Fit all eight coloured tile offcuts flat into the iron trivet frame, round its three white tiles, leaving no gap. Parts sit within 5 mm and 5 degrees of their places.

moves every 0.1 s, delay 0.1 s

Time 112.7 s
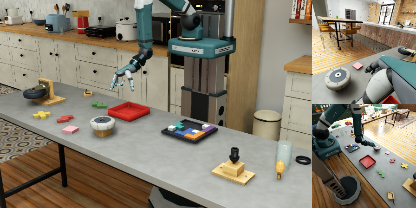C519 R451626695492580441401500514066t515491624i515601625m506543574e490497728

R451489548498517501500
R454490548498516501500
R459493544498514501500
R464495538498512501500
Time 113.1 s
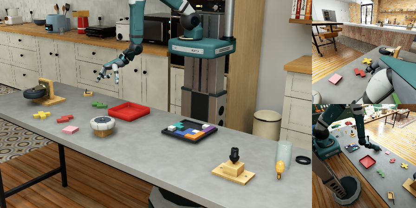C519 R432621713478578442407501536066t515491624i515601625m506543574e486495741

R472498530498509501500
R481499522499507501500
R490500514
R496500506500501501500
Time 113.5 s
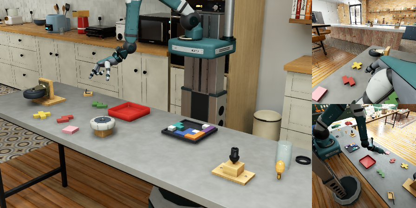C519 R423620723471577443411501546066t515491624i515601625m506543574e484496746

hold
hold
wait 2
B500500498
B500500492
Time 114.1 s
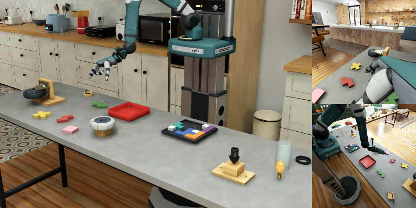C519 R423621723470576443411500546066t515491624i515601625m506543574e484496747

B500500483
B500500473
B500500464
R500500501 B500500455
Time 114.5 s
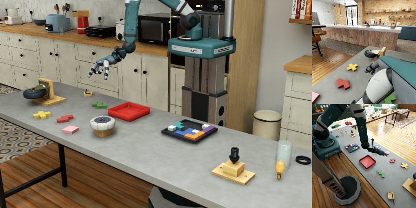C519 R420621731467576445414500551066t515491624i515601625m506543574e482496752

B500500447
R500500501500500500500 B500500441
B500500435
B500500429
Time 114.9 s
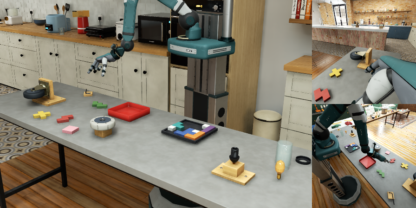C519 R415621754458577451424500564066t515491624i515601625m506543574e479496766

B500500424
R500500501 B500500422
B500500420
B500500418
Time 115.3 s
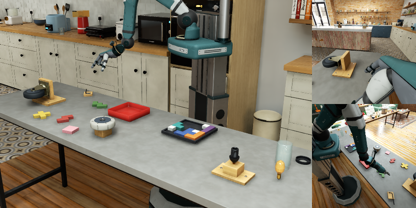C519 R415621788448577462440500580066t515491624i515601625m506543574e480496784

B500500418
B500500419
B500500421
B500500423
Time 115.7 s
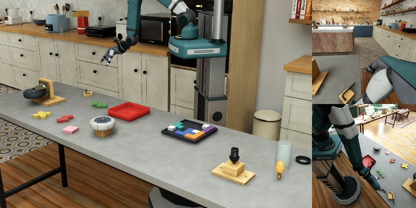C519 R422621822441577475462500592066t515491624i515601625m506543574e485496803

B500500427
B500500433
R500499500 B500500439
B500500446
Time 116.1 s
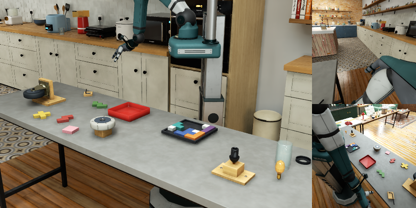C519 R436621850437577488482500598066t515491624i515601625m506543574e493496817

R500500500 B500500454
B500500462
R500500500 B500500470
B500500479
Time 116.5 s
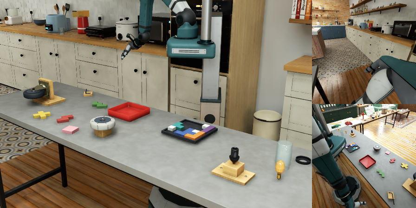C519 R447621865436577497495500600066t515491624i515601625m506543574e498496825

R500500499 B500500488
R499500499 B503500496
B513500500
B528500501
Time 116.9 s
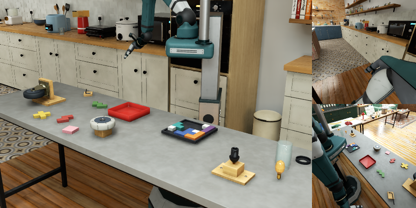C519 R449620868435576499498500600066t515491624i515601625m506543574e497496826

B542500501
B551500500
B556500500
B557500500
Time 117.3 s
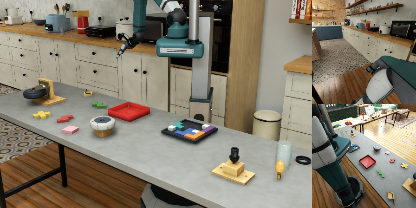C519 R430621873436576499498500600066t515491624i515601625m506543574e477496831

B553500500
B544500500
B531500500
B516500500
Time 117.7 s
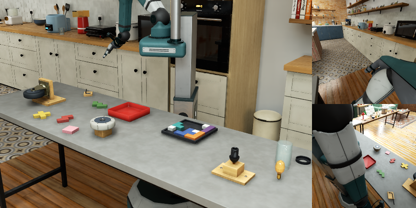C519 R409621878436577499498500600066t515491624i515601625m506543574e459496835

B504500502
B499500507
B499500515
B500500522
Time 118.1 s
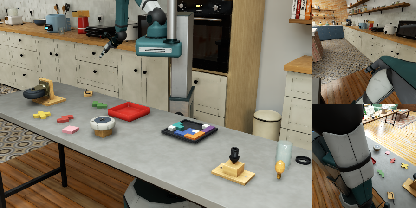C519 R407620876436576498497500600066t515491624i515601625m506543574e457496834

B500500529
R500500499 B500500535
B500500541
B500500546
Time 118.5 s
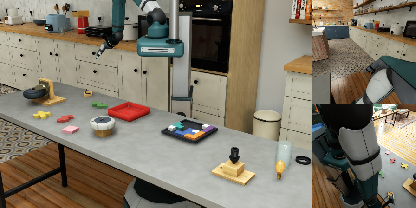C519 R398620866436576492487500599066t515491624i515601625m506543574e452496828

B500500552
R500500500500500500500 B500500558
R500499499 B500500563
B500500567
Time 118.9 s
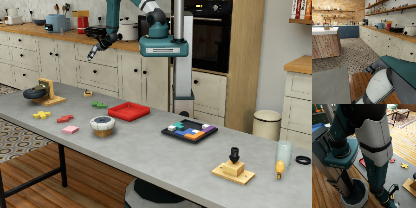C519 R386621846438576482471500596066t515491624i515601625m506543574e445496816

B500500572
B500500575
B500500578
B500500581
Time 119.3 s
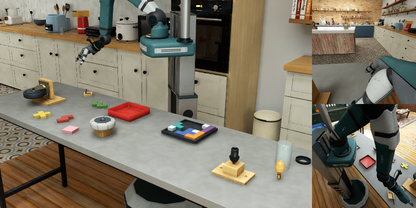C519 R376620816444576469451500587066t515491624i515601625m506543574e439496800

B500500583
B500500584
R500500499 B500500585
B500500586
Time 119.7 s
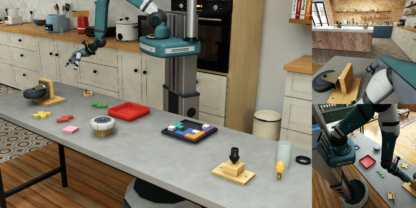C519 R372620780453576456431500573066t515491624i515601625m506543574e437496780

B500500586
R500500500 B500500584
B500500583
B500500581
